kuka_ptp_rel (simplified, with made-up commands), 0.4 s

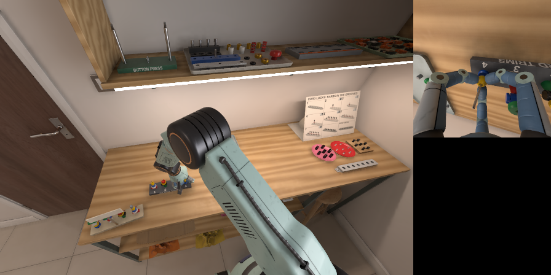R joints -34 51 95 -33 35 -1, 473 243 32, 15 -23 -96, 47 87 -14, 15, tips 0 -15 132, 13 7 132, -13 8 132. Torso joints 320. Base. Camera 49 197 774, 70 -11 -71, -16 -99 0

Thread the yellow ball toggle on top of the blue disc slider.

PTP_REL {A1 -0.01, A2 0.12, A3 -0.10, A4 -0.02, A5 0.00, A6 0.03}
GRIP(0.4)
SET_thumb({thumb_x 0.0, thumb_y -1.2, thumb_z 0.6})
SET_index({index_x 2.0, index_y 2.0, index_z 1.9})
SET_middle({middle_x -3.4, middle_y 1.6, middle_z 2.3})
